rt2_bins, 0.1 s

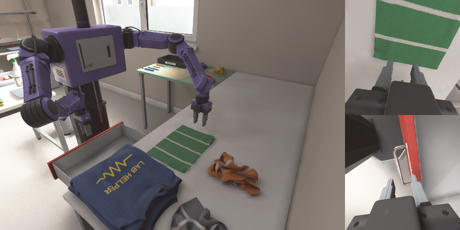R 82 -134 778, 8 0 -100, 100 0 8, 37. L 604 222 873, 0 0 -100, -100 -3 0, 41. Base. Camera 1010 -548 1416, -52 69 -50, 79 61 0

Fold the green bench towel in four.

0 146 130 129 128 131 124 155 128 128 128 128 128 128 144 128 128 128
